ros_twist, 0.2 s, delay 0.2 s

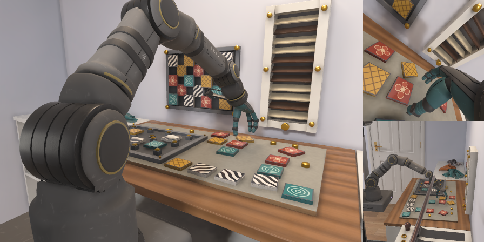R 646 -20 70, 1 0 -100, 93 -37 0, 65, tips 13 0 104, 18 78 105, 3 78 105. Base. Camera -114 -268 270, 82 53 -21, 54 -84 -1

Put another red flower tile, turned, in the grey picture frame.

twist: {linear: {x: 0.037, y: -0.220, z: -0.020}, angular: {x: 0.00, y: 0.00, z: -0.21}}
gripper: {position: 0.066}
thumb: {thumb_x: 0.000, thumb_y: 0.000, thumb_z: 0.000}
index: {index_x: 0.000, index_y: 0.000, index_z: 0.000}
middle: {middle_x: 0.000, middle_y: 0.000, middle_z: 0.000}
cmd_vel: {linear: {x: 0.000, y: 0.000}, angular: {z: 0.00}}
